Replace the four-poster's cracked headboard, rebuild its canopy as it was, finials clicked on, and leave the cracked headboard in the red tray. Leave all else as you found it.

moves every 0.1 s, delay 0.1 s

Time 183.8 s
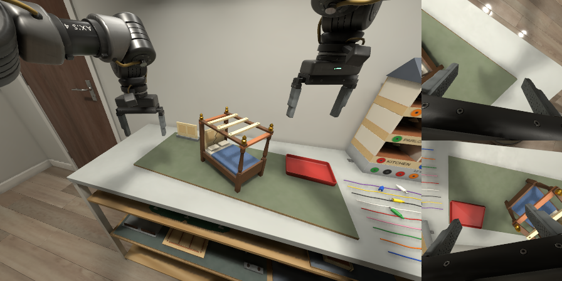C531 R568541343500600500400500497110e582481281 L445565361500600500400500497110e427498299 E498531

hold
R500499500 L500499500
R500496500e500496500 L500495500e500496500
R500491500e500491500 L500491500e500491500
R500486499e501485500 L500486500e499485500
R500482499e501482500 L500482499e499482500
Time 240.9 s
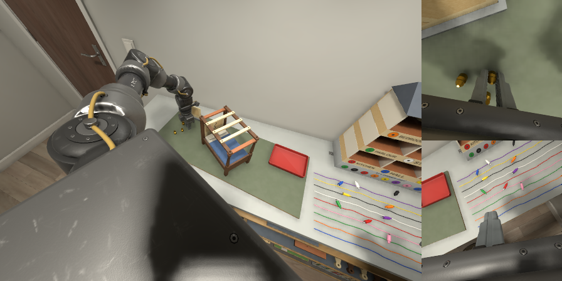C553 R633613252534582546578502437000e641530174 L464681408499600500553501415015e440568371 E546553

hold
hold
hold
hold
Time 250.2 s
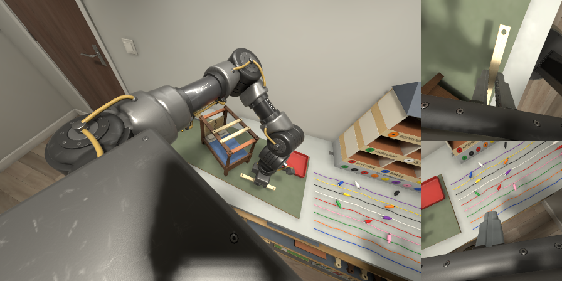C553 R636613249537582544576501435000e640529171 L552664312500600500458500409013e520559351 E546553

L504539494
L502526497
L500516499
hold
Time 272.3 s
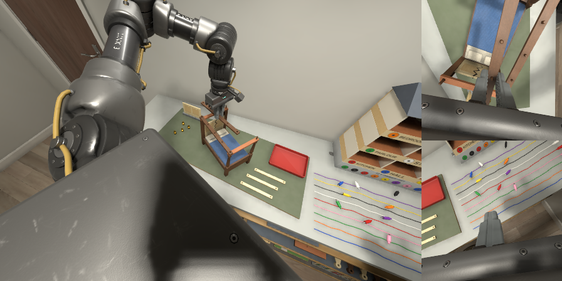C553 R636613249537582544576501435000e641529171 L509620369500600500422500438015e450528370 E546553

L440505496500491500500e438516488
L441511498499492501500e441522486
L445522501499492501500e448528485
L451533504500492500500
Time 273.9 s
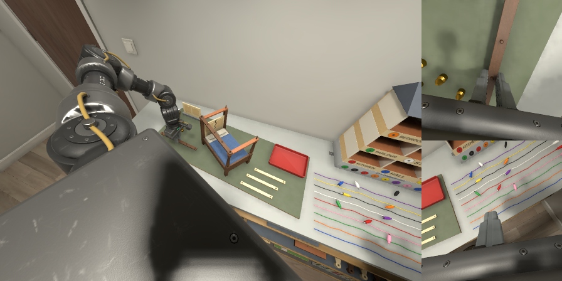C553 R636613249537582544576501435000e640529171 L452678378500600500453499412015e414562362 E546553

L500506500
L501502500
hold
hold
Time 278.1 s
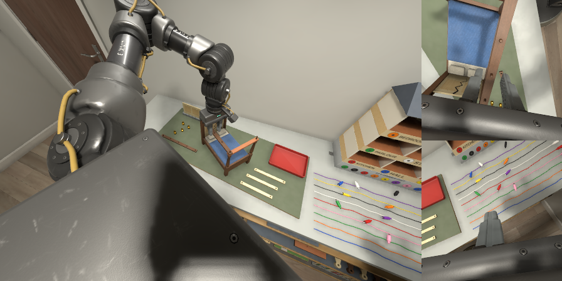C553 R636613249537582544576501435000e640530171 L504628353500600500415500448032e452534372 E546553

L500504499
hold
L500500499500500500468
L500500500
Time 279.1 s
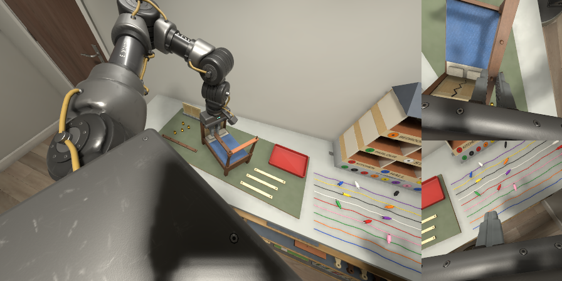C553 R636613249537582544576501435000e640530171 L504630353500600500415500448015e453536372 E546553

L500495500
L500490500
L500483500
L497480500
L484482501500496500500
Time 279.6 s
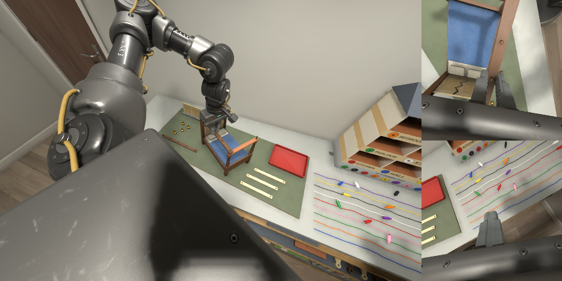C553 R636613249537582544576501435000e640530171 L504627353500600500415500448015e452534372 E546553

L470489502500491500500e467496494
L460510504500487501500
L459531504500486501500
L462548504500486500500
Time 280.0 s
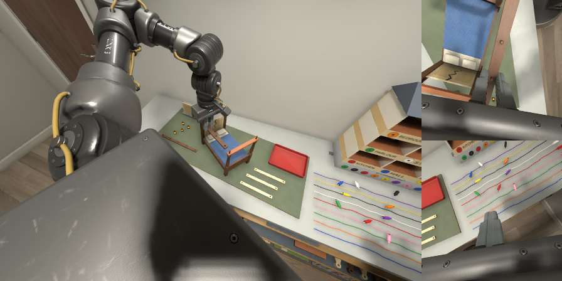C553 R636613249537582544576501435000e640530171 L495623354500600500420500440015e441532370 E546553

L468553504500486500500
L471555503500486500500
L472554502500486500500e477535495
L472555502500486500500e475538492
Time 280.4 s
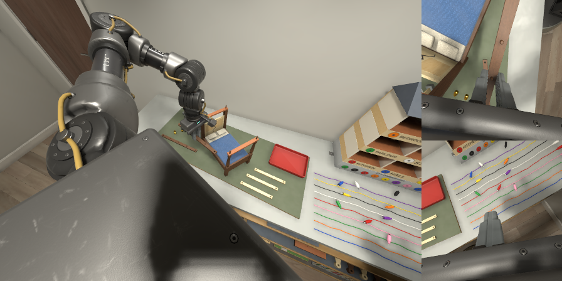C553 R636613249537582544576501435000e640530171 L482642355499600499433499426015e430546369 E546553

L472555503501486499500e479533491
L473556503501487499500e485528492
L476555503501489499500e489526493
L483549502500494500500e496525496
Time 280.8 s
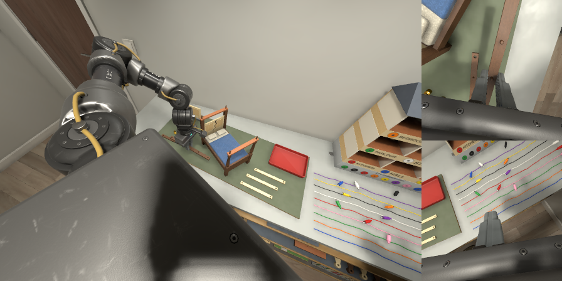C553 R636613249537582544576501435000e641530171 L471664356500600500448499415015e423559367 E546553

L490539501
L496527500
L499515500
L500506500
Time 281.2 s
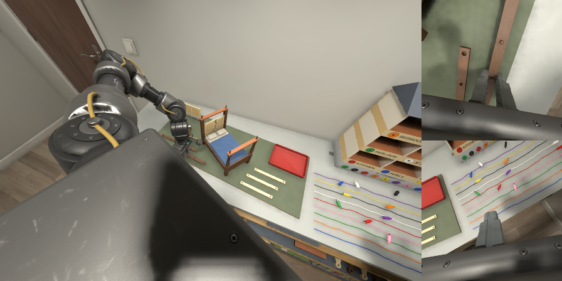C553 R636613249537582544576501435000e640530171 L466680357499600499452499412015e423567366 E546553

hold
hold
L500501499500499500517
hold
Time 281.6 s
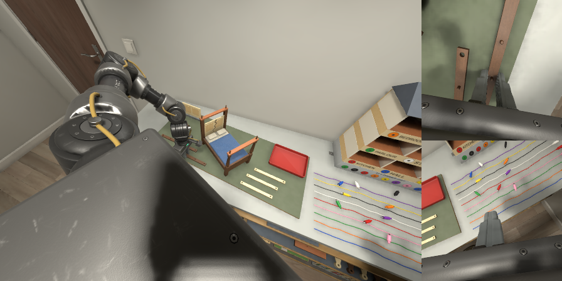C553 R636613249537582544576501435000e640530171 L466682357500600500452500412015e423568366 E546553

hold
L500500500
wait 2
L500496500
L500491500
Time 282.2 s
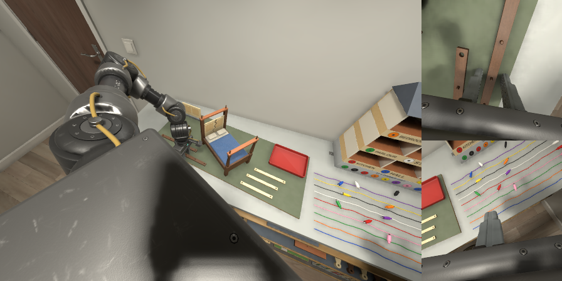C553 R636613249537582544576501435000e640530171 L466682356500600500453500412032e423568366 E546553

L500486500
L500481500
L502472501500495500500
L503462502500489500500
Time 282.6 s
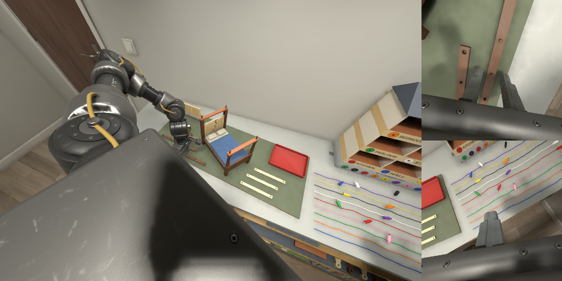C553 R636613249537582544576501435000e640530171 L466677356500600500453500412032e421565365 E546553

L504451504500483500500
L505445504500481500500
L506441505500480500500
L507440505499480501500
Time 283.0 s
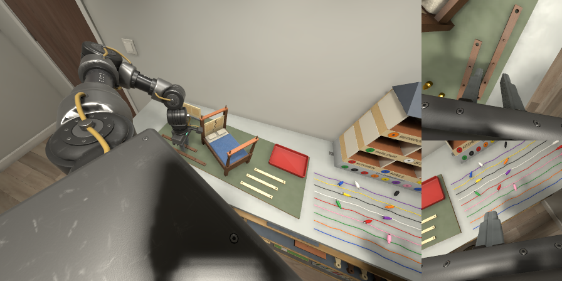C553 R636613249537582544576501435000e640530171 L467660358500600500470500405032e415559363 E546553

L508442506499480501500
L510443508500479501500e502479501
Re500499500 L517446513500479500500e511474505
L526452519500480500500e524468509
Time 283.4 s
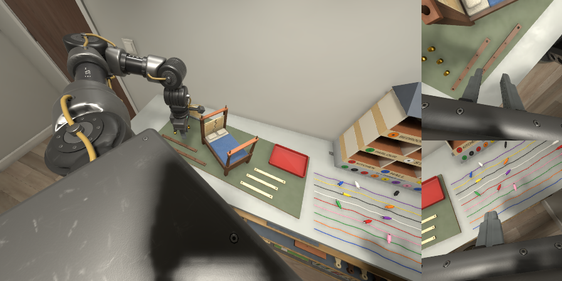C553 R636613249537582544576501435000e640530171 L470640360500600500493500400032e413552362 E546553

L535464527499480501500e535466514
L542475533499480501500e544462514
L546487536500479500500e549471514
L546495537501480500500e550481512
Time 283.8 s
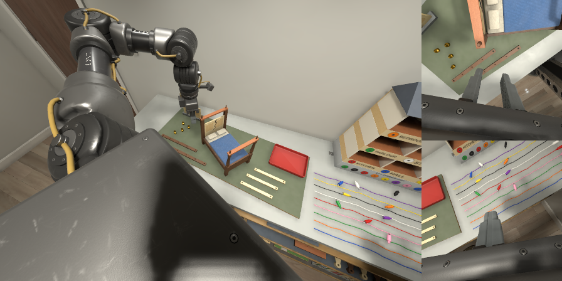C553 R636613249537582544576501435000e640529171 L482622369500600499524499403032e424539367 E546553

L543499534500481500500e547491511
L538501530500484500500e543494508
L529501522500489500500
L518502513501494499500
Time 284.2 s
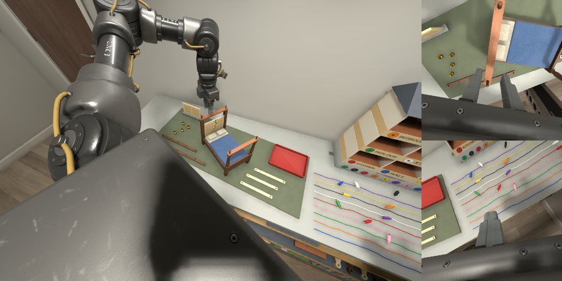C553 R636613249537582544576501435000e640530171 L499621383500600499548499412032e443533371 E546553

L508504506
L503506503
L500505501500500500500
hold
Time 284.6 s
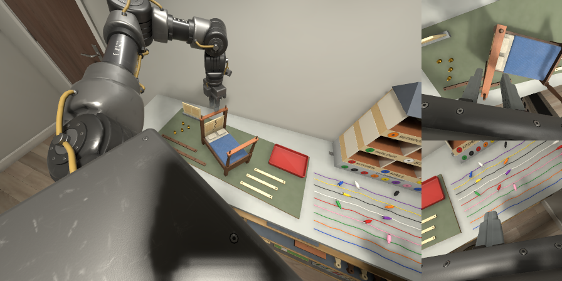C553 R636613249537582544576501435000e640530171 L504622387500600500552500415032e448534372 E546553

hold
hold
hold
L500509500
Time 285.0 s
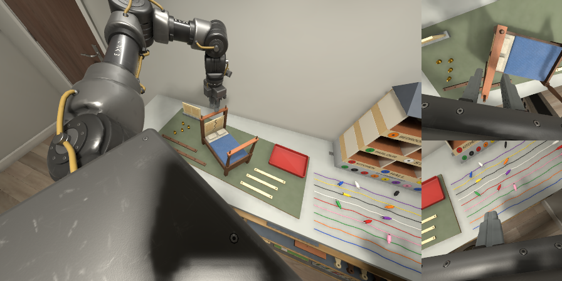C553 R636613249537582544576501435000e640530171 L504623387500600499552499415032e448534372 E546553

L500518500
L500523500
L500520500
L500512500501500500500
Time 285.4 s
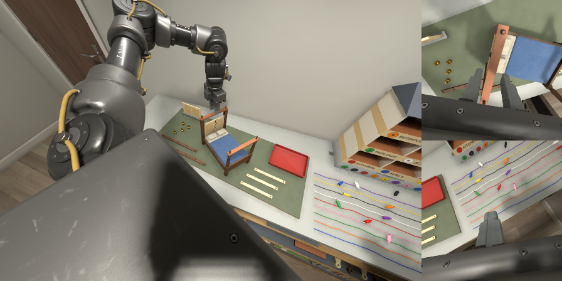C553 R636613249537582544576501435000e640530171 L504629387500600499552499415032e449537372 E546553

hold
L500500499
L500500499500500500468
hold
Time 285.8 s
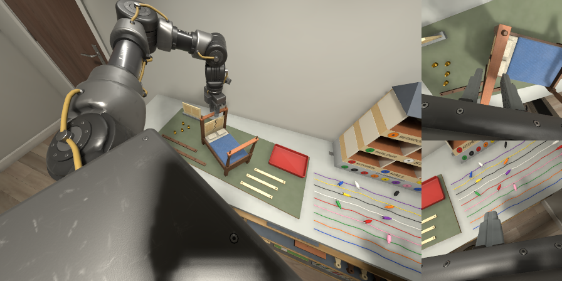C553 R636613249537582544576501435000e640530171 L504632387500600500552500415032e450539373 E546553

hold
hold
hold
hold
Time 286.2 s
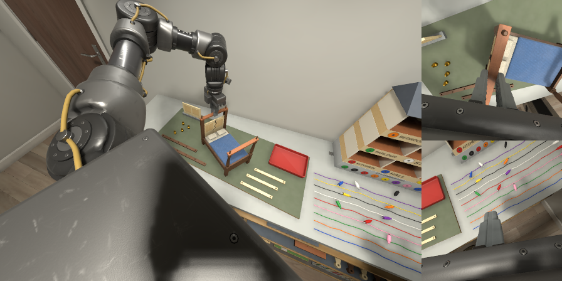C553 R636613249537582544576501435000e640530171 L504632386500600500552500415015e450539373 E546553

hold
hold
L500494500
L500487500
L500479500
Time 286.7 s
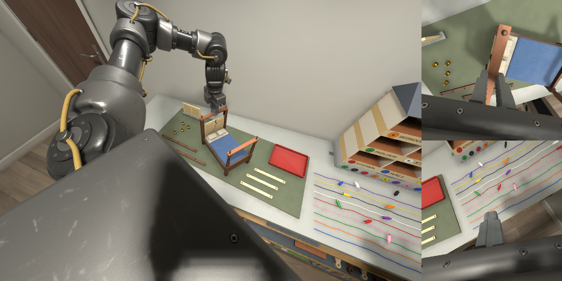C553 R636613249537582544576501435000e640530171 L504631386500600500552500415015e450538373 E546553

L497475501
L484477506
L469486512
L460508515
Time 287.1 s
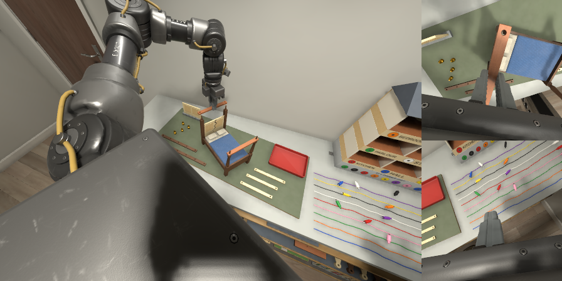C553 R636613249537582544576501435000e640530171 L500622388500600500552500415015e446535372 E546553

L460530516e474514497
L467547513
L475553511
L481556508e495531502
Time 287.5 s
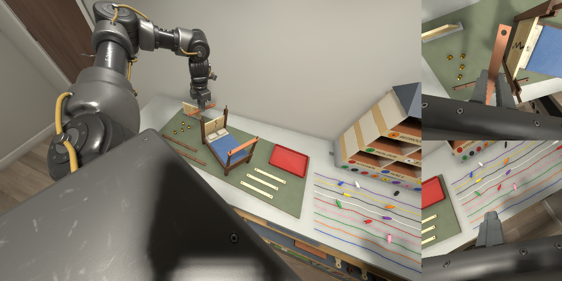C553 R636613249537582544576501435000e641529171 L487634393500600500552500415015e437539370 E546553

L483556507e497534501
L482557506e499531500
L482558507
L483557507e504532500
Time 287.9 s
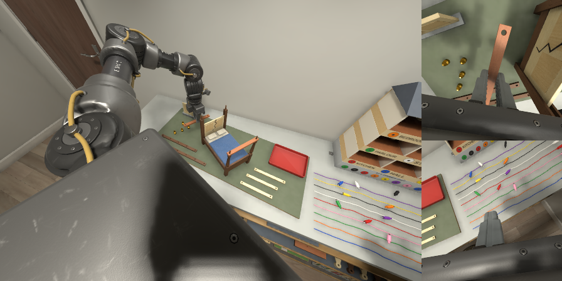C553 R636613249537582544576501435000e640529171 L480656396500600500552500415015e435551371 E546553

L486556506e506533499
L490549504
L495538502
L497525501
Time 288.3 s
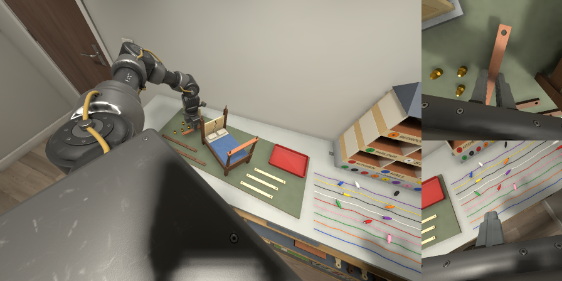C553 R636613249537582544576501435000e640529171 L475676398500600500552500415015e438563371 E546553

L499515500
L500506500500499500500
hold
hold
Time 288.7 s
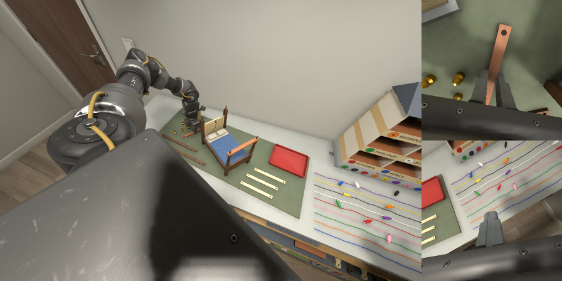C553 R636613249537582544576501435000e640529171 L474682398500600500553500415015e441567371 E546553

hold
L500500499500500500517
hold
hold
hold
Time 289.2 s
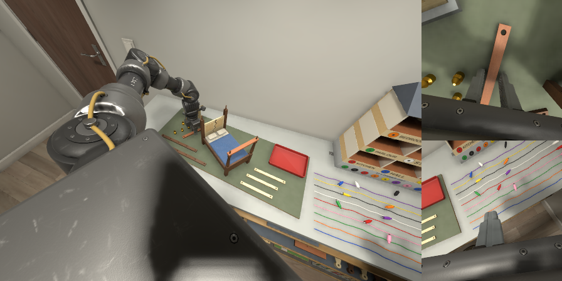C553 R636613249537582544576501435000e640529171 L474682398500600500553500415032e440567371 E546553

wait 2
L500492500
L500482500500500500493
L503468499
L506458497
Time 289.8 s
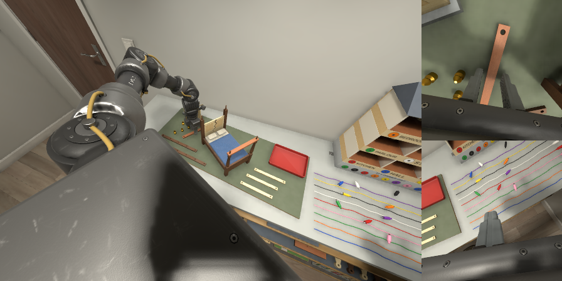C553 R636613249537582544576501435000e640529171 L474679398500600500553500415031e439566371 E546553

L511448496
L514443495
L515441494
L515441494e496471499
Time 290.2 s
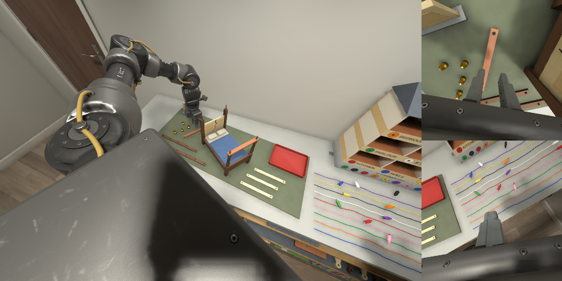C553 R636613249537582544576501435000e640529171 L478660397500600500553500415025e434557371 E546553

L515441494
L517441493500501501500
L524445490e511472501
L531450488e521468502
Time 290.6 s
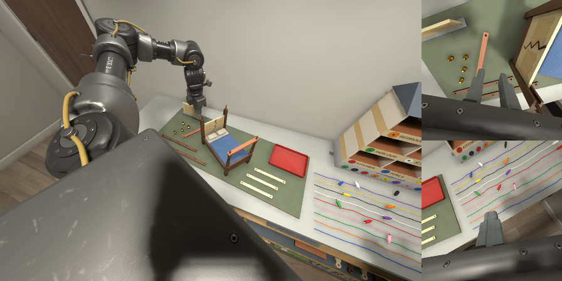C553 R636613249537582544576501435000e640529171 L484638395500600501553500415025e433546370 E546553

L539462485e532468503
L542475483e536475503
L535488485499500500500e530484502
L524497490
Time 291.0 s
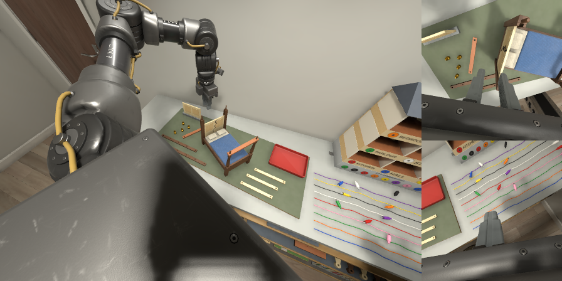C553 R636613249537582544576501435000e640530171 L497622389500600501552501415025e443535371 E546553

L512504496
L505507498
hold
hold
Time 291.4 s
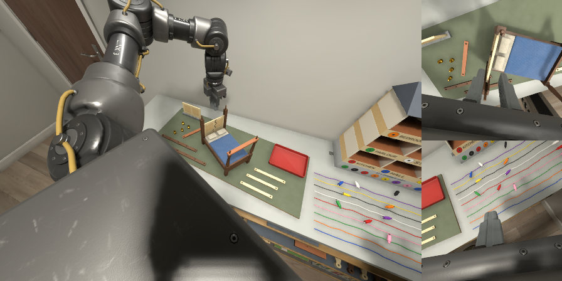C553 R636613249537582544576501435000e640529171 L504622387500600500552500415025e449533372 E546553

L500500500
hold
hold
L499507500
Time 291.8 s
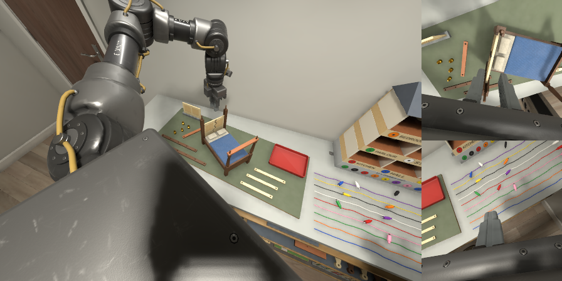C553 R636613249537582544576501435000e640529171 L504623387500600500552500415025e448534372 E546553

L500515500
L500529500
L500539500
L500544500
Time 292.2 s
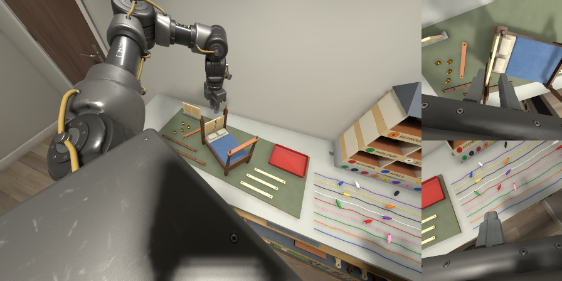C553 R636613249537582544576501435000e640529171 L504628387500600500552500415025e449537372 E546553

L500541500500500500500
L500531499
L500520499
L500509500
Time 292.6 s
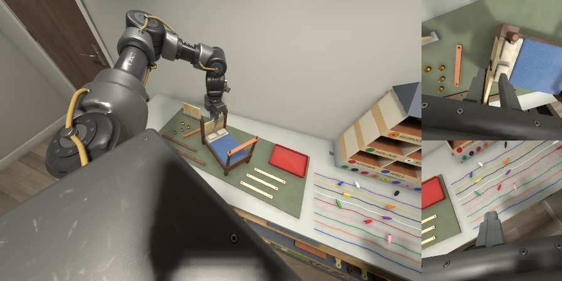C553 R636613249537582544576501435000e640529171 L504644386499600500552500415025e452545373 E546553

hold
hold
L500499500500500500475
hold
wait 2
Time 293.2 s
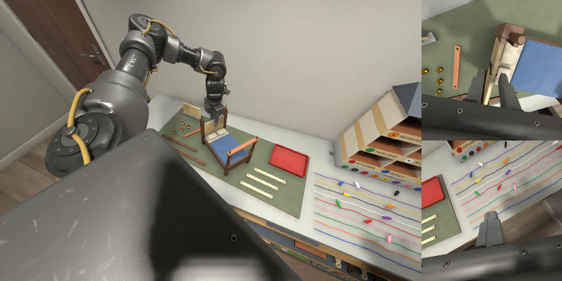C553 R636613249537582544576501435000e640529171 L504646387500600500552500415025e453546374 E546553

hold
hold
hold
hold
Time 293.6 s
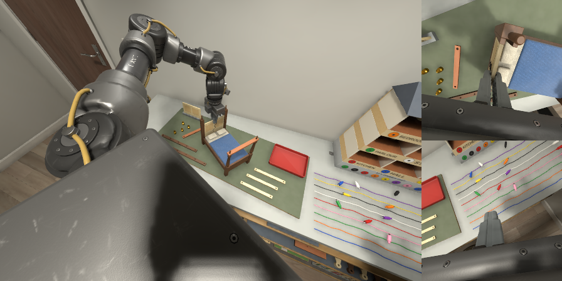C553 R636613249537582544576501435000e640529171 L504646387500600500552500415005e453546374 E546553

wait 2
L500490500
L500479500
L500465499e493480498
L499455499e493475497
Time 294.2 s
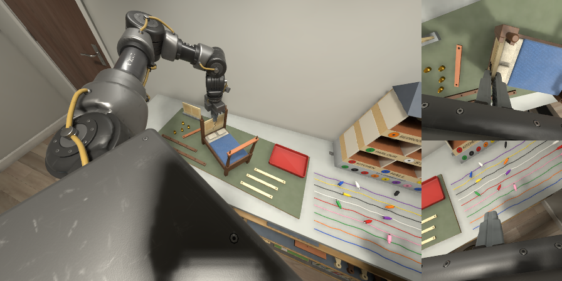C553 R636613249537582544576501435000e640529171 L504641387500600500552500415005e452545373 E546553

L500450500e492473496
L500449500e494474495
L500450500e495473494
L500449500e497466492
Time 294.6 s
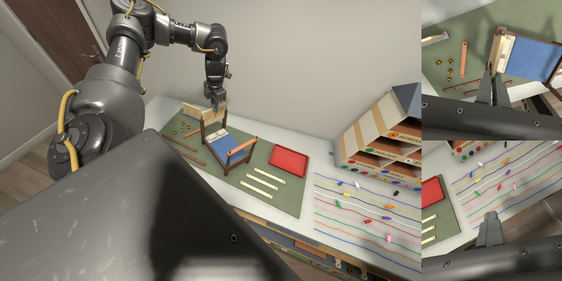C553 R636614249537582544576501435000e640530171 L504625387500600500552500415005e449536372 E546553

L500450499e499466491
L503452498500501500500e503463489
L518462493502505499500e514468490
L537473489504510499500
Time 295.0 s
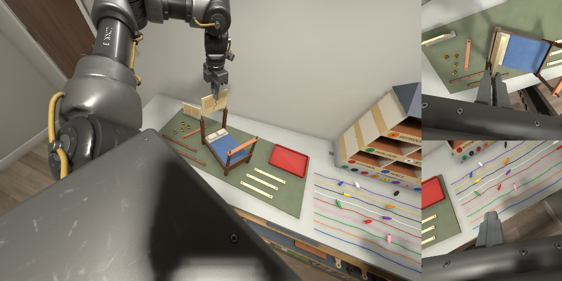C553 R636613249537582544576501435000e640529171 L505604386500600500551500414005e448523369 E546553

L551486484505514498500
L557493482506515498500
L558497482506515498500
L558498481506515498500
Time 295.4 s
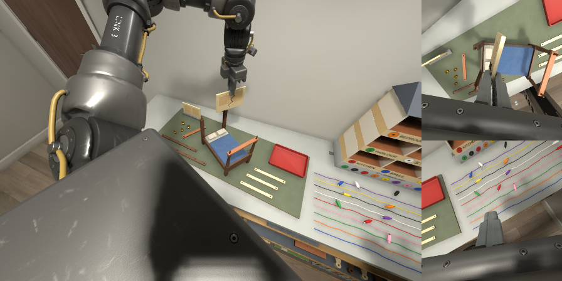C553 R636613249537582544576501435000e640529171 L524598380503600507535506407005e460515366 E546553

L557501481506515498500
L556506481506514498500e550497488
L555514482506514499500e550503488
L553521484507514499500e550512489
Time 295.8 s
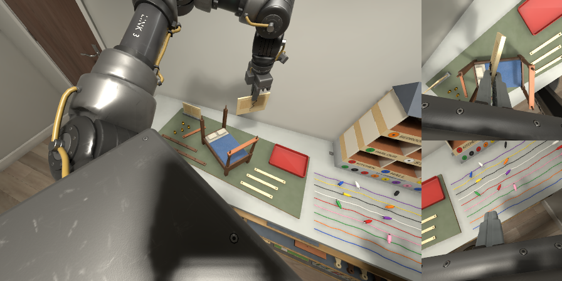C553 R636613249537582544576501435000e640529171 L546599373507599514517513402005e480513363 E546553

L550529485507515499500
L546533486507515499500
L543537486507514499500
L542539487507514500500
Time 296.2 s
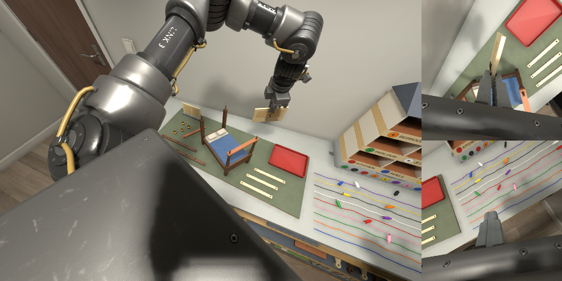C553 R636613249537582544576501435000e640529171 L565611367510597521497521402005e499519358 E546553

L541541487508514500500
L542541487508514500500
L542541487508514500500
L542540488508514501500e538540476
